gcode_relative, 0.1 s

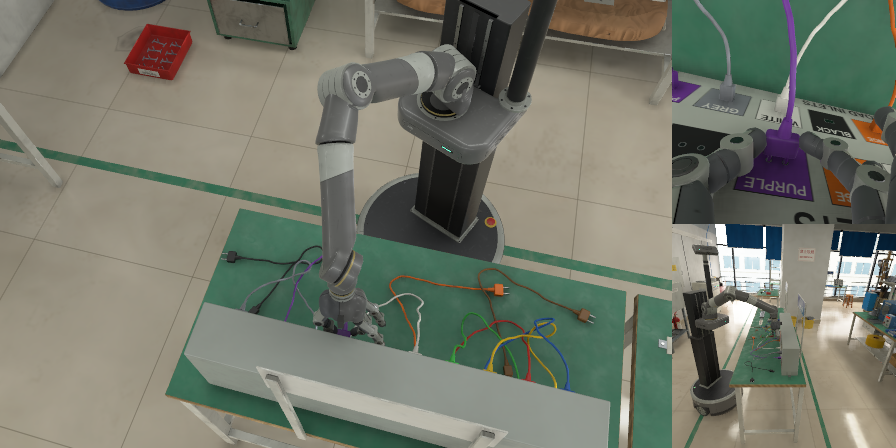R 719 175 985, 14 10 -99, -58 82 0, 30, tips 0 -29 176, 30 94 177, 0 25 178, -30 94 177. Base. Camera 1091 554 2471, -35 -35 -87, -64 77 -5

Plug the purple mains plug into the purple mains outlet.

G91 G1 X3.5 Y1.3 Z0.2 A0.2 B-0.4 C0.1 S15.3
M100 (thumb) 0.0 4.1 -2.0
M100 (middle) 0.0 -4.9 -3.0
